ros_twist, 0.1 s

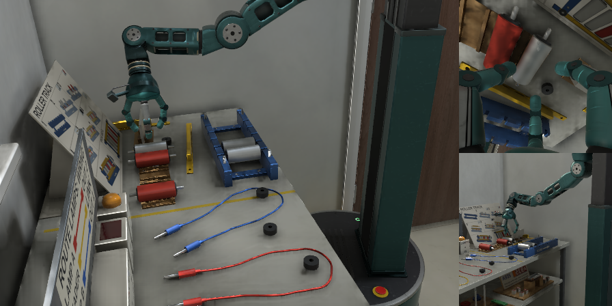R 609 139 89, 0 0 -100, 27 -96 0, 61, tips 0 -39 153, 34 20 153, -33 19 152. Base. Camera 277 1278 603, 8 -88 -46, -100 -7 -5

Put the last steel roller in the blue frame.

twist: {linear: {x: -0.002, y: 0.000, z: -0.053}, angular: {x: 0.00, y: 0.00, z: 0.00}}
gripper: {position: 0.060}
thumb: {thumb_x: 0.000, thumb_y: 0.000, thumb_z: 0.000}
index: {index_x: 0.000, index_y: 0.000, index_z: 0.000}
middle: {middle_x: 0.000, middle_y: 0.000, middle_z: 0.000}
cmd_vel: {linear: {x: 0.000, y: 0.000}, angular: {z: 0.00}}
